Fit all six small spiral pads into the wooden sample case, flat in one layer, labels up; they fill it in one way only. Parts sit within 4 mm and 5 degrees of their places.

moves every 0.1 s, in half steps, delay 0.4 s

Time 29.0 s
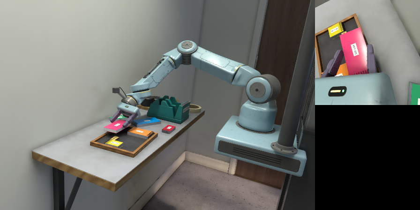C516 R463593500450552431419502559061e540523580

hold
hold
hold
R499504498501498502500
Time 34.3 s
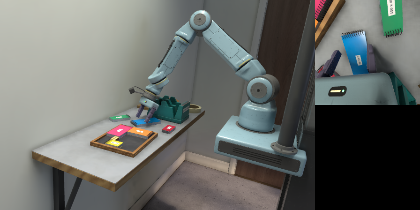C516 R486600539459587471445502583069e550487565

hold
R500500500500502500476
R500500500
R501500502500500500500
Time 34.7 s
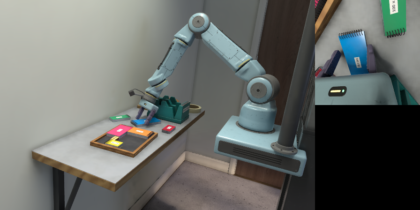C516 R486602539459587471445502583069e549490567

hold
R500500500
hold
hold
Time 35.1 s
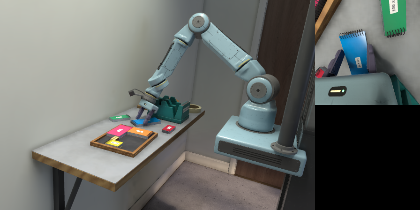C516 R486602539459587471445502584059e549490567

R500494500
R499484498
R498470483500496500500
R497458463500490500500
R493456437500484500500
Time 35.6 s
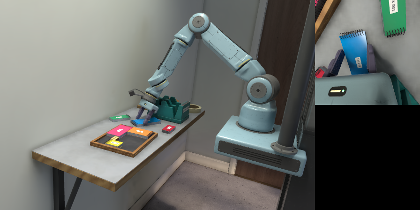C516 R486602539459587471445502584058e549490567

R491464415500480500500
R489476403500476500500
R489484403500476500500
R489492403500476500500
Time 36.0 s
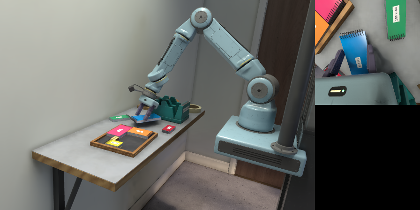C516 R485595533460586469441502581058e550484561

R490496400500476500500
R489498398500474500500e477510445
R490500400500476500500e479512445
R491504402498476501500e478516439
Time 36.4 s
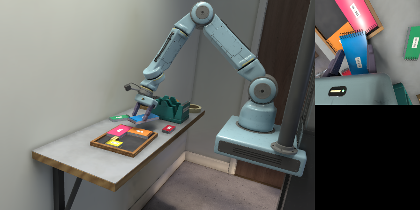C516 R483590513466586463428502569058e547480545

R491508402498476501500e478518437
R492512403500476500500e475522441
R493514414500480500500
R495512442500486500500
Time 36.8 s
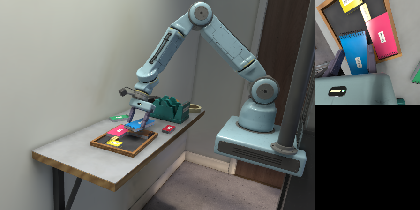C516 R481590490474586457416502555058e542481532

R497506472500492500500
R499500489
R500500496
hold
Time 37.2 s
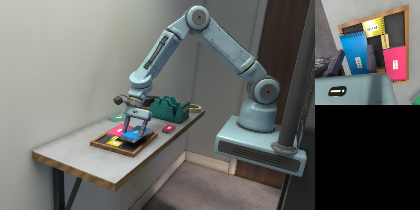C516 R479593471481586453408502540058e537486519

hold
hold
hold
hold
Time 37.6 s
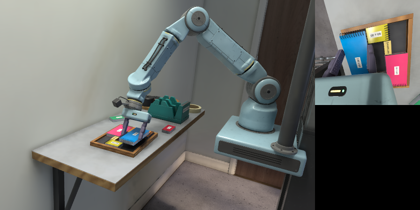C516 R479593469482586453408502538058e536487516

R501504497
R500508496501498497500
R501512497
R500514500
R500516500
R500518500
R500518500
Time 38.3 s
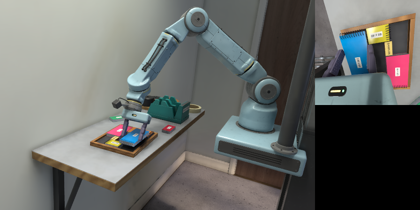C516 R479595468483587453407502537058e535488516

R500514500
R500510500
hold
hold
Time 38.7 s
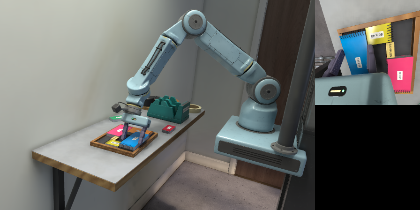C516 R479599468483587453407503537058e533491516

R500500500
hold
hold
R500500500500500500510
R500500500500500500507
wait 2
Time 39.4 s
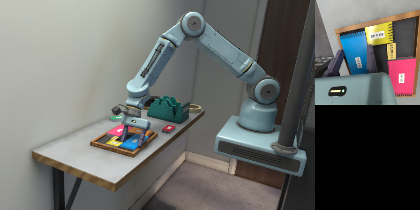C516 R479600468483587453407502537058e532492516

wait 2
R500488500
R501478502
R503480505
R509486513498498501489
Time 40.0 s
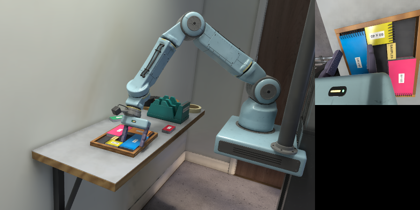C516 R479600468483587453407502537065e532492516

R528484538496494502500
R548478565494488501500
R559480582494486501500
R565490588494484501500
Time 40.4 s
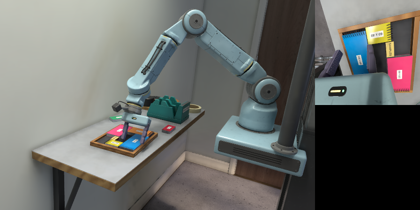C516 R479597469483587453407502537065e534490516

R567496589492484502500
R568500591492484502500
R568502591494484501500
R568506587494484501500
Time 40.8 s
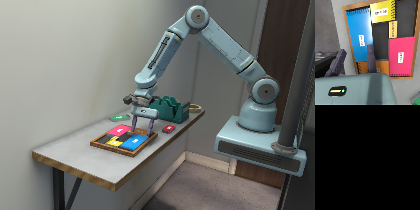C516 R488593481485584448405502531054e539485531

R566512588491486500500
R559518578493486499500e534516577
R539514552496490500500e522514549
R521508528e512506523
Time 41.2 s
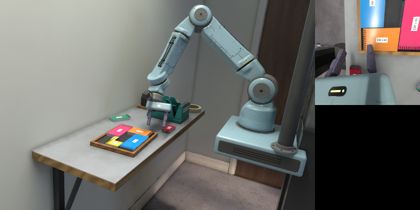C516 R503592500490581443402502519054e547483552

R507504510500498500500
R503502505
hold
hold
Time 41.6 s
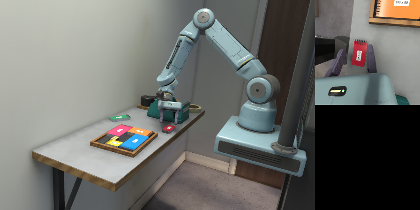C516 R515595517495578438400501510054e554485568

hold
hold
hold
R499512498
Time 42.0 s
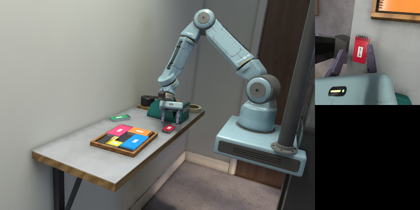C516 R516596518496578438400501509054e555485569

R500522496
R499526498
R500524500
R500518500
R500510500
R500504500
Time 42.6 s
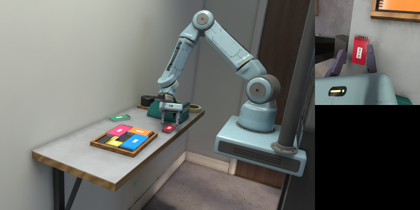C516 R516598518496578438400501509054e553487569

hold
hold
R500500500500500500474
hold
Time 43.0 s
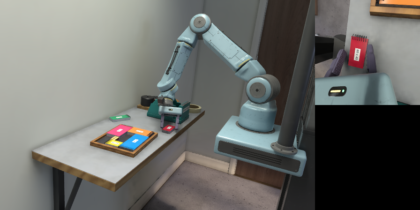C516 R516602518496578438400501509054e551491571

hold
hold
hold
hold
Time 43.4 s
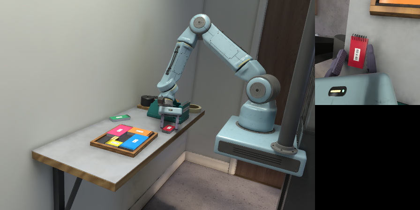C516 R516602518496578438400501509051e551491571

R499494498500500500490
R496486497
R483470488
R466458477500502500500
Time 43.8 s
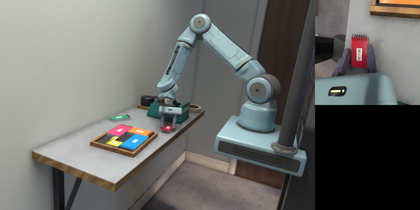C516 R516602518496578438400501509041e551491571

R444458459
R426466450500504500500
R415476442
R414486440501504502500
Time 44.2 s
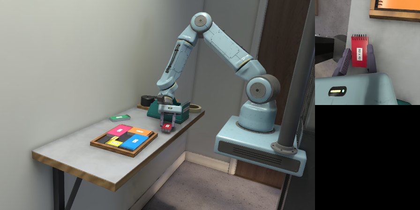C516 R514598517496578438400501509040e552488569

R413494438501504502500
R414498440500506500500
R413500438
R413502438499504503500
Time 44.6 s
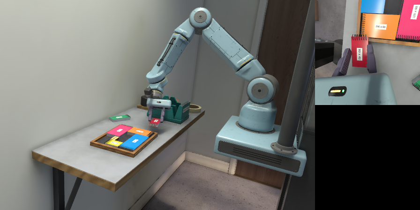C516 R500591506495578438401502511040e547485556

R411504439499506503500e457546450
R414510440e458552447
R420514444501504502500e459554445
R427516447501504502500e465554448
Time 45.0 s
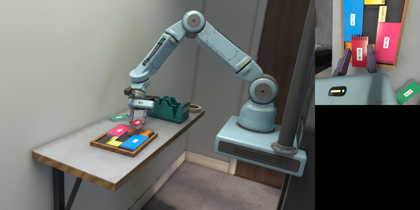C516 R481590493493578438401502514040e537491543

R449512465
R473506482500502500500
R489502496
R496502497
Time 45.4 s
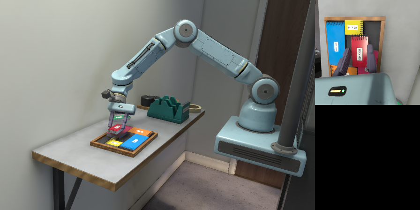C516 R462592480491578438401502517040e528502531

hold
hold
hold
hold
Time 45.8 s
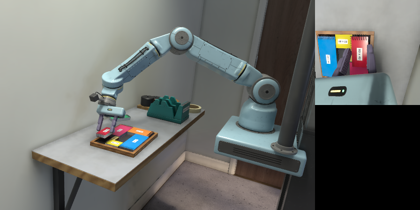C516 R455594475490578439402502518040e524508526

hold
R499502503501502502500
R499508503501504502500
R501518502
R502524499
R502520499
R500512500
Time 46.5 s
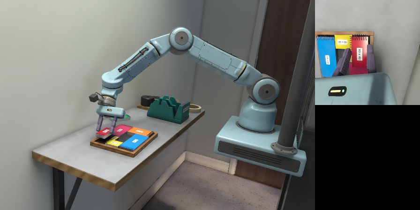C516 R454594475489578439402501519040e524508526

R500506500
R500504500
hold
hold
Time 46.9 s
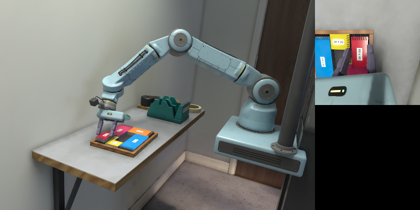C516 R455598475488578439402501520040e523510526

hold
R500500500501500502510
R500500500501500502508
hold
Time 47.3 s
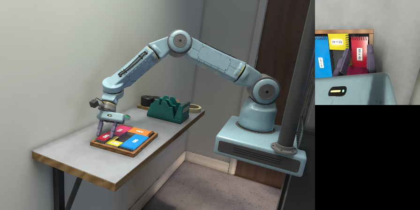C516 R455599475488578439402501520040e523510526

hold
hold
hold
R498488501
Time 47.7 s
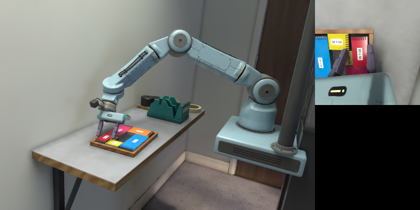C516 R455599475487579439402500520048e523510526

R498478501
R499480503500502500500
R501490506498506501516
R502490517498516501500
R504486530499526503500
R504488538498532505500
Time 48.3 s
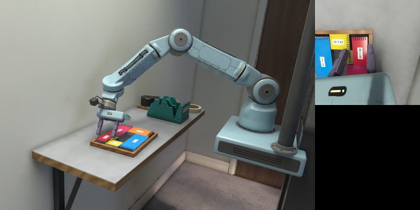C516 R454597475487579439402500520048e524509526

R504490543498536505500
R506492544500538504500
R507490541498536505500
R506492544498536505500
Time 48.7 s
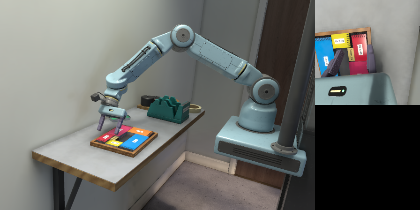C516 R455594479480578441405499531064e526504528

R505494545500536504500
R505494542500536504500
R506498544498538505500
R507500546498538505500
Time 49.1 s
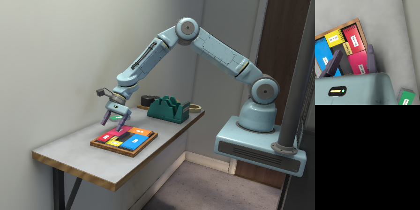C516 R456592488461576448417496556064e531497536

R507500546498536505500e514524567
R506500544498536505500
R506500544498536505500
R506500544498538505500
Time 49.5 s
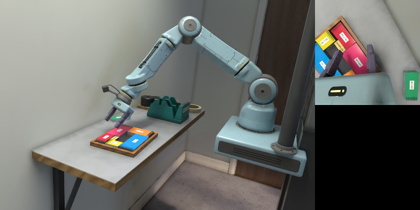C516 R457591497446575461437494577064e535497549

R509500545498538505500
R509500545498536505500
R509500545500536504500
R509500545500538504500
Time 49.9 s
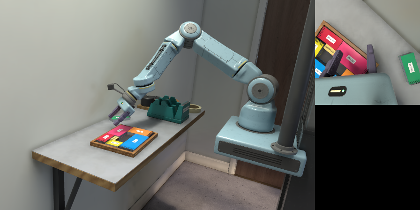C516 R459591507435572477460493592064e538501561

R509498545498538505500
R510498546498536505500
R512500546500536504500e499502498
R511504544500538504500e496504496
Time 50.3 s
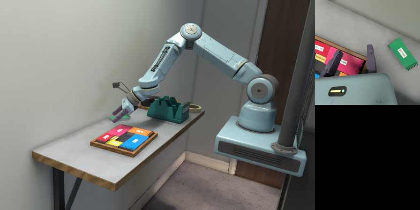C516 R461591518429570496488493599064e539502565

R511506544500538504500e493506495
R512506546501538506500e492504493
R512508546498536505500
R511508544498536505500
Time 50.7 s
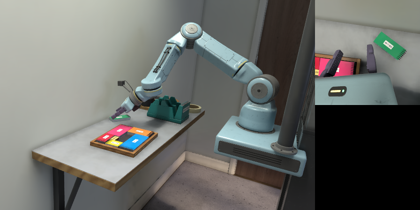C516 R463591527428568516516494598064e539502565

R514508545500538504500
R513508543500536504500
R513508538500532504500
R509506527499522503500
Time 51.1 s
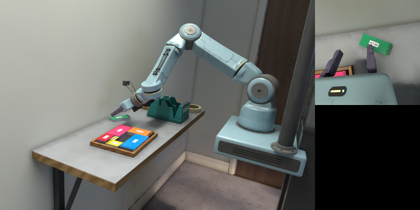C516 R465593537433565535543496590064e538503564

R504502512501512502500
R501502506
hold
hold
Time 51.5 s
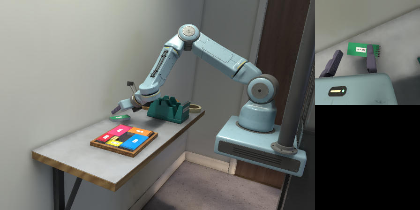C516 R468594547443563552566498575064e536504562

hold
hold
hold
hold
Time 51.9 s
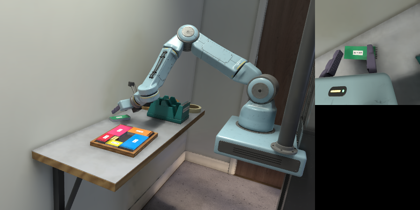C516 R469595549445563555570498572064e536505562

R502512499
R502522499e495518507
R500528500
R500526500
R500520500
R499510498
